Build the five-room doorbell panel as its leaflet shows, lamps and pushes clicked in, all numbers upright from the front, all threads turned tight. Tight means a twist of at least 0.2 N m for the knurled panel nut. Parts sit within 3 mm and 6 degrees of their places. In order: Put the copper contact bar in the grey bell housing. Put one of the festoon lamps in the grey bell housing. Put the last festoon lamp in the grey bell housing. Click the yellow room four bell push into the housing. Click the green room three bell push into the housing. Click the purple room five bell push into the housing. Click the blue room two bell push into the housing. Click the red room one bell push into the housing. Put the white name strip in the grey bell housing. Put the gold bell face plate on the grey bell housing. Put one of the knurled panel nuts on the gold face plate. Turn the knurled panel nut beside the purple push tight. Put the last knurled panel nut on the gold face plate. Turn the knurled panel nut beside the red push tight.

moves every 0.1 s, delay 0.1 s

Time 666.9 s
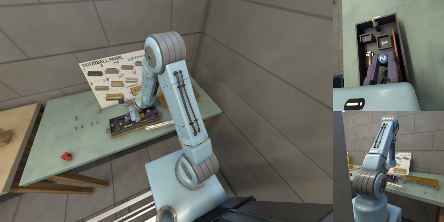C552 R437645346429564470462501593019e499539334

R500500500500500500509
hold
hold
hold
R500499501
R500497501
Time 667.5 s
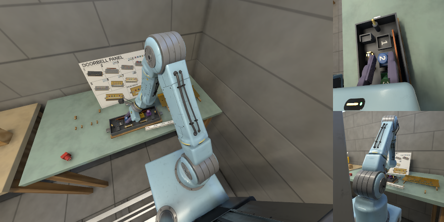C552 R437645346429564470462501593028e499539334

R500496501
R500493501
R499485500500499499500
R498482496500497498500
R494486491502492495500
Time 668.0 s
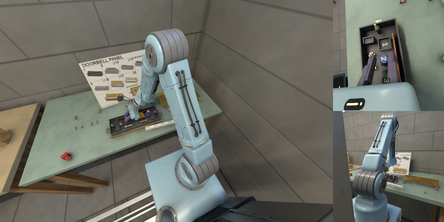C552 R437640347430565470461502592028e500537331

R488493485504486491500
R483498477507480488500
R480502473510476486500
R479503472512474486500
R478503471514473486500
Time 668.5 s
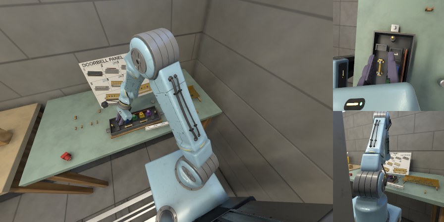C552 R429637336458581460432501574028e493535322

R478503473516474488500
R478503473517474490500
R478503474517474491500
R477502475518473493500
R476502475518473495500
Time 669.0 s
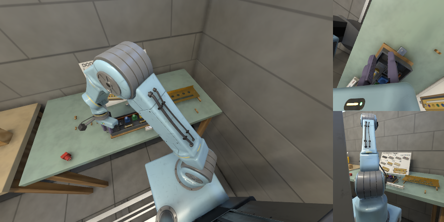C552 R417639321493597475405501531028e478537306

R476501475519473497500
R475501476519474499500
R474501475520473501500
R473501475519473503500
R473500475519473506500
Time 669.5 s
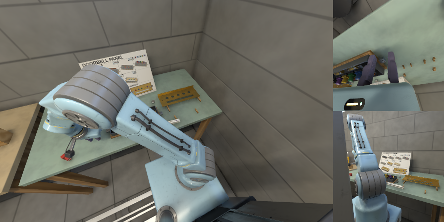C552 R403640307499599511402501480028e468539288

R472500475518474508500
R472500474517474509500
R471500474516473510500
R472500474515474512500
R473500475513476513500
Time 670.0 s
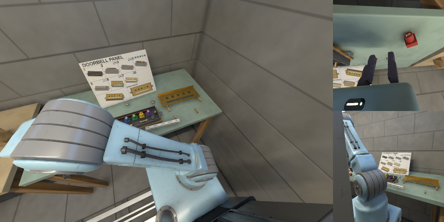C552 R387639293471589534425501434028e465542270

R476500477511478512500
R483502484507484509500
R490505490504490506500
R496508497
R499508500500499501500
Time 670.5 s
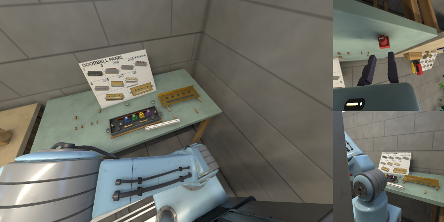C552 R377641284446577533448501414028e464547252

R500505501500500501500
hold
hold
hold
hold
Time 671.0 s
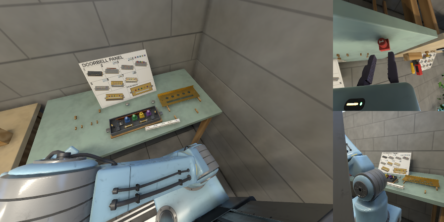C552 R377643284445577533448501414028e463548250

R499503501500500500507
R497506502
R495510503499500500500
R494514504
R494515505
R494515504
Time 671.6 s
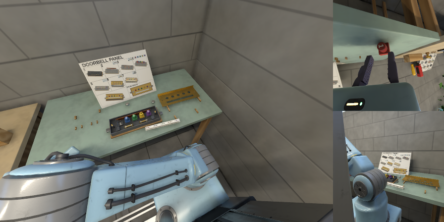C552 R375647285445577533448500414035e460551250

R494513504
R495511504
R497506503
R499503502
hold
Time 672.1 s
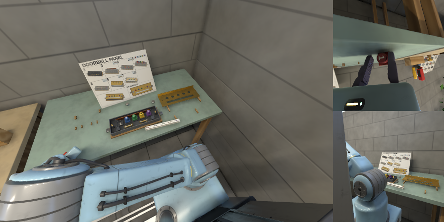C552 R373653287446577533448500414035e456557250

R501500501
hold
hold
hold
R500500500500501500475
hold
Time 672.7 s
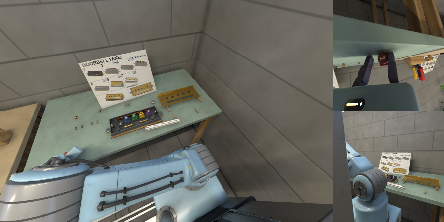C552 R373654288445577533448500414035e456557250

hold
hold
hold
hold
R500497500
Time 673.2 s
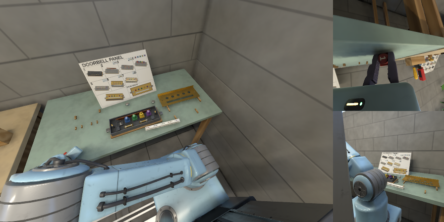C552 R373654288446577533448500415019e456557250

R500492500
R500482500
R501472500
R503467502499502499500
R506468505497505497500
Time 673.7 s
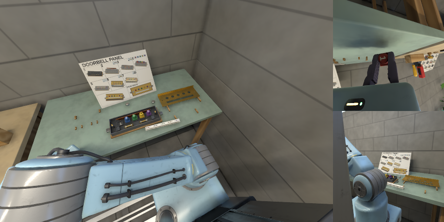C552 R373646288446577533448500415019e459551254

R511476512495511493500
R518486517492517490500
R523494520489522488500
R525499522487525487500
R526501522485526488500
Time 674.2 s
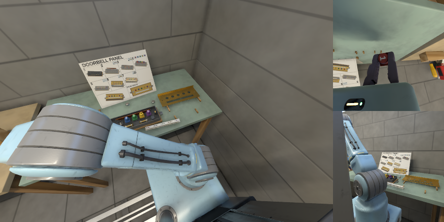C552 R381635295466587535428499431019e464542270

R527501523483527490500
R526501522482526492500
R524500521482526493500
R524500522481527495500
R523500521481526497500
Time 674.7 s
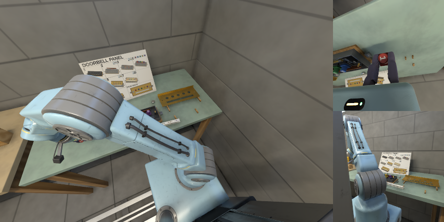C552 R395634307496599514403500475019e466541285

R523499521481527499500
R523499521481527501500
R522499522481526503500
R521499522481526505500
R520498523482527507500
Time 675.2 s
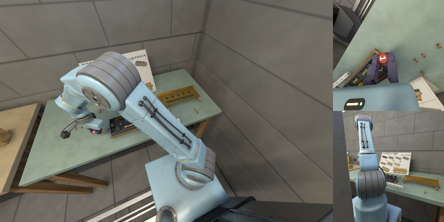C552 R408633319493597477404500530019e475538304

R520497523483527508500
R519497523484526510500
R519497524485526512500
R519497525487526513500
R519497525488526514500
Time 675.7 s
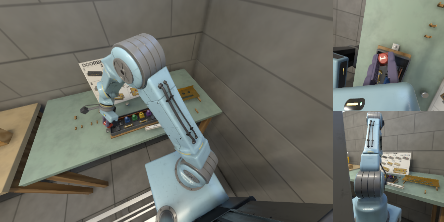C552 R418632330463584460428501569019e486535315

R517498524490524514500
R514501520493520512500
R510508513496514509500
R505517508498507505500
R502519503499503502500
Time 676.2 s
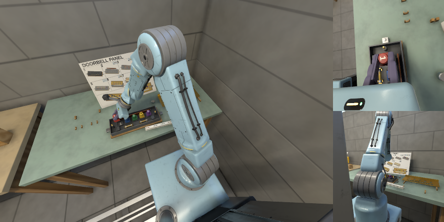C552 R426632342431566469460501592019e498534324

R500515500
R500508500
R500504500
hold
R500500500
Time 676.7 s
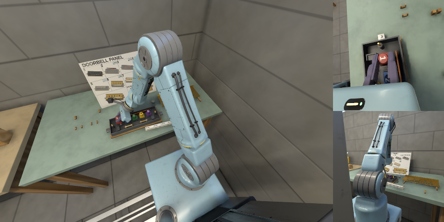C552 R426639342429565471463502593019e496537328

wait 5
R500501500
R500503500
R500505500
R500505500
R500504500
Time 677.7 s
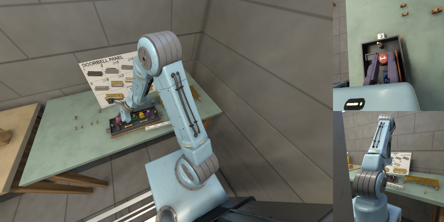C552 R426641342430565471463502593019e495538329

R500503500500499500500
R500503499
R500503499
R500503500
hold
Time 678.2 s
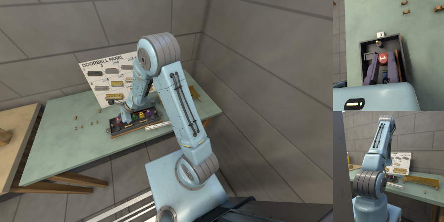C552 R426642342430565470462502592019e495539330

hold
R500500500
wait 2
R500501500
R500502500
R500504500
R501506500
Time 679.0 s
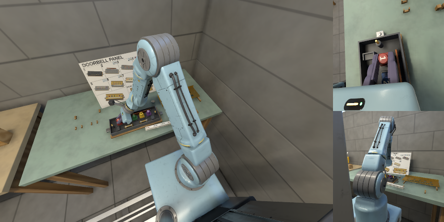C552 R426643342430565470462502592019e494540331

R501507500
R500507500
R500508500
R500508500
R500508500
hold
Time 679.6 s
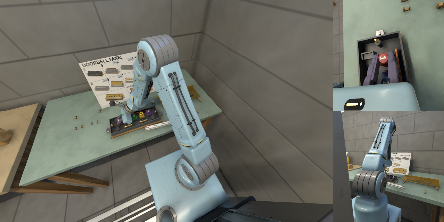C552 R426645342429564470462502592019e494541333

R500506500
R500504500
R500503501
R500501501
R500500501
R500499501
R500498501
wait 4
R500500500500500500500
hold
hold
hold
R500500500500500500510
R500500500500500500509
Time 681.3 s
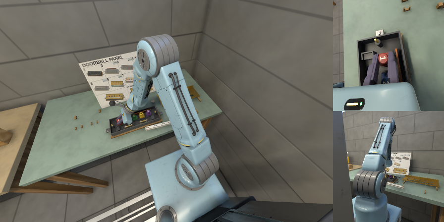C552 R427645342429564470462502592019e494540332

hold
hold
R500500500
R500499501
R499498502
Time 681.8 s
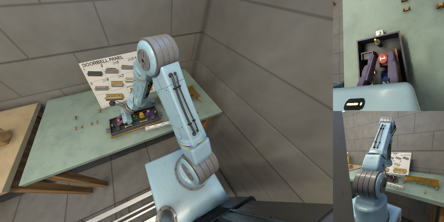C552 R426644342429564470462502592028e494540332

R499497501
R500494500
R500488500
R500483500
R500482500
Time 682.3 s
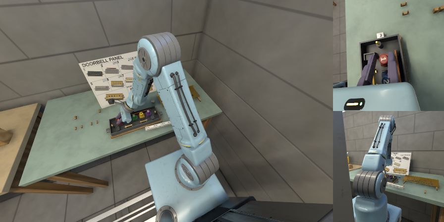C552 R426640343429564470462502592028e495539330

R500485500
R500489500
R500494500
hold
hold
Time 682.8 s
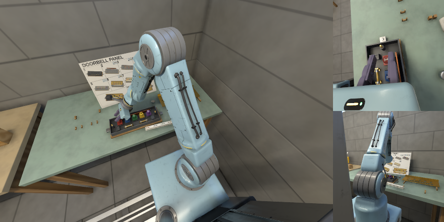C552 R426634343429564470462502592028e498535326

hold
B500506500
B500519500
B500535500
B500547500
B500552500
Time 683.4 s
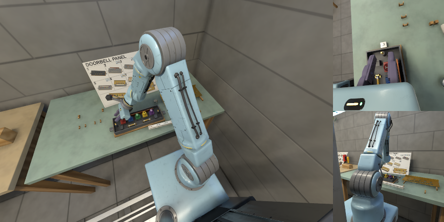C552 R426634343429564470462502592028e497535326

B500553500
B500548500
B500538500
B500524500
B500510499
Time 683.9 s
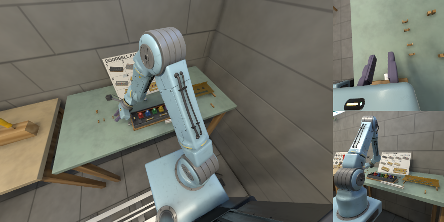C552 R426634343430564470462502592028e498535326

hold
hold
hold
hold
hold
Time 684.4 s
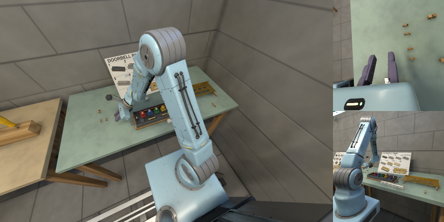C552 R426634343429564470462502592028e498535326

R507500501
R516500503500501499500
R531500506501501498500
R543500508501501498500
R553499510501502498500
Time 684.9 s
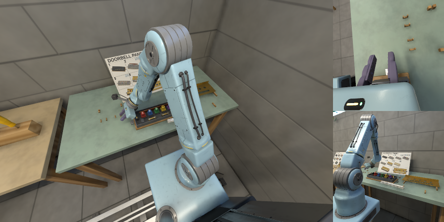C552 R436634344430566471463501593028e502533325

R558500511502502497500
R559500511502502497500
R559500511501502497500
R561500511501501497500
R560500511501501497500
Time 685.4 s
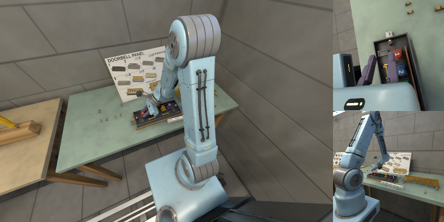C552 R468634350432570476467501594028e516528323

R560500511501502496500
R560500511501502496500
R560500511501502497500
R559500511501502497500
R555500510501502497500
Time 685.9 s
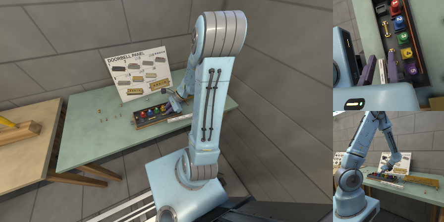C552 R504633357436574480471500596028e531527323

R549500509501501497500
R536501507
R522500505500501498500
R510500502
hold
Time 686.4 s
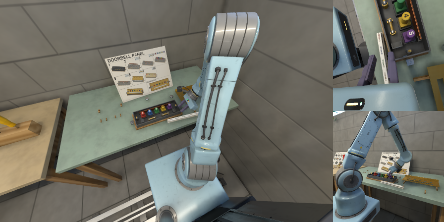C552 R520633360438576482472500596028e537527325

hold
hold
hold
R501504500502500500500
R503509499504500501500
R506515497506500501500
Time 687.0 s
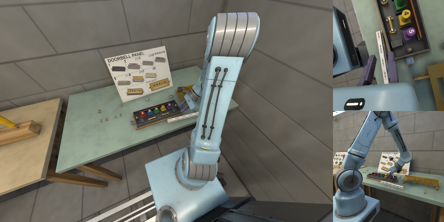C552 R521635360438577484472498596028e537528325

R508519496507501501500
R507518496506501501500
R506517496
R506518496501500500500
R506518496
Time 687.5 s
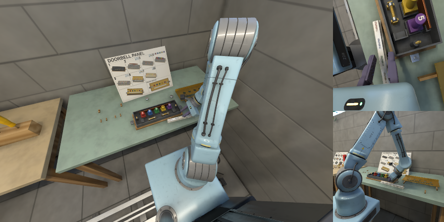C552 R524644358436576491473489596028e541531330

R505515497
R504512497
R503508497
R502504498
R501501499
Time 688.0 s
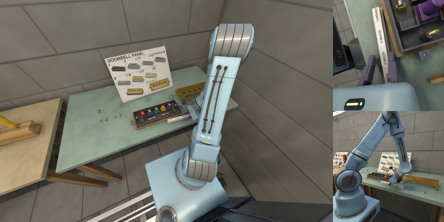C552 R527651356436576491473489596028e544535336

hold
R500500499
hold
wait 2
R500500500500500500479
hold
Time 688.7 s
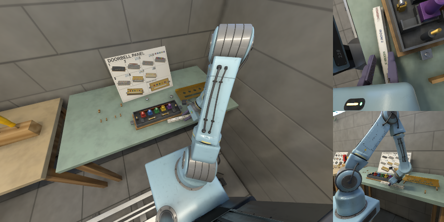C552 R527651356436577491473489596028e545535336

hold
hold
hold
hold
R500497500
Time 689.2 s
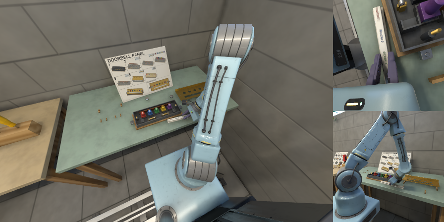C552 R527651356436577491473489596015e545535336

R500491500
R499483500
R497473500
R489471500499499500500
R476479499498498500500
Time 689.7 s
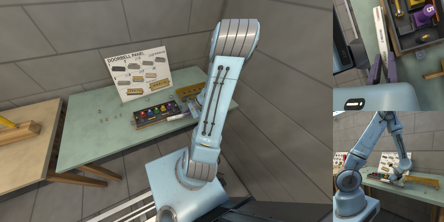C552 R526643356436577491473489596015e542530329

R461488500497497500500
R448496499495496500500
R441500500495495500500
R439501500495495500500
R448501499496496500500
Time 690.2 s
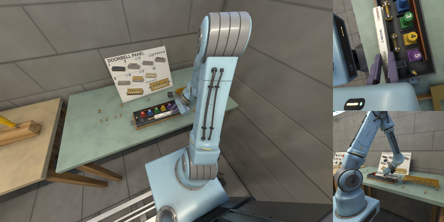C552 R504638356438576482467496594015e531527325

R463503499497497500500
R478504499498498500500
R490505500
R498505500
hold
